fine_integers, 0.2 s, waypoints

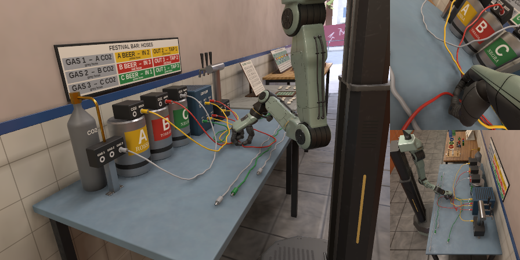R 341 -193 799, 6 -12 -99, 95 30 3, 0, tips 23 46 129, 25 63 130, 8 54 76, -13 51 68. Base. Camera 130 1064 1309, 32 -90 -31, -95 -31 -9
34095,-19321,79883,17913,24301,-832,0,2262,4596,12892,2513,6320,13007,843,5433,7597,-1337,5128,6764,0,0,0

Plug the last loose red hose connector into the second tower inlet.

31912,-15823,81883,17698,23896,-35,0,2638,6874,11428,3010,4374,11634,843,5445,7602,-1333,5048,6831,15,0,15
